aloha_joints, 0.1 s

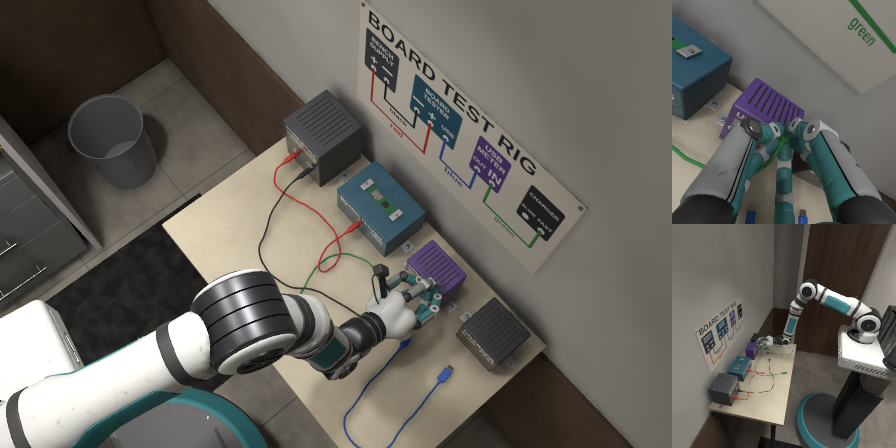R joints 7 68 102 -16 -57 110, 733 -27 116, 91 12 -40, 0 -96 -28, 7, tips 0 -13 146, 11 -4 146, 8 10 146, -5 8 144, -10 -3 145. Torso joints 842. Base. Camera 385 -274 1369, 20 33 -92, 85 -53 -1
[0.119, 1.179, 1.788, -0.273, -0.987, 1.926, 0.05, 0.000, -0.013, 0.146, 0.011, -0.004, 0.146, 0.008, 0.010, 0.146, -0.005, 0.008, 0.144, -0.010, -0.003, 0.145, 0.842, 0.000, 0.000, 0.000]

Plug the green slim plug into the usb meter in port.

[0.120, 1.167, 1.805, -0.276, -0.986, 1.926, 0.00, 0.000, 0.003, 0.137, -0.010, 0.003, 0.132, -0.006, -0.008, 0.131, 0.006, -0.008, 0.131, 0.010, 0.003, 0.131, 0.842, 0.000, 0.000, 0.000]
